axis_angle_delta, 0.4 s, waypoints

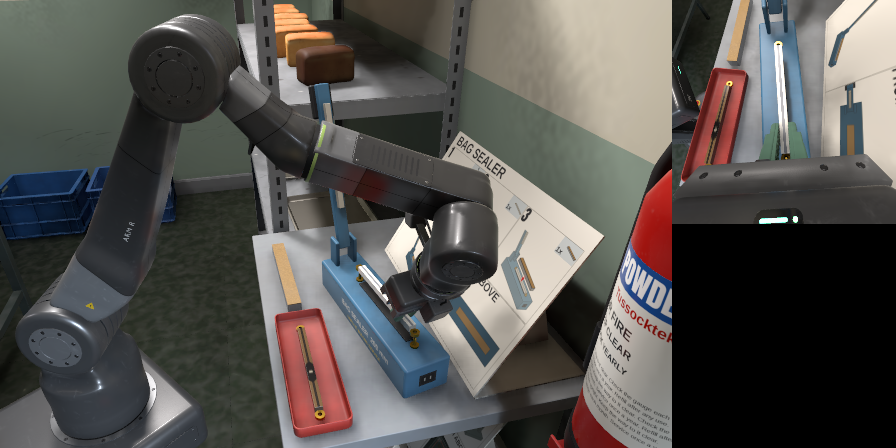R 414 -348 101, 22 48 -85, 91 -41 1, 12. Camera -104 -678 609, 64 58 -50, 67 -75 -1

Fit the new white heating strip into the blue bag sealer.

position: -0.1 -0.2 -0.3; rotation: 0.18 0.16 -0.97 0.1; gripper: 0.0
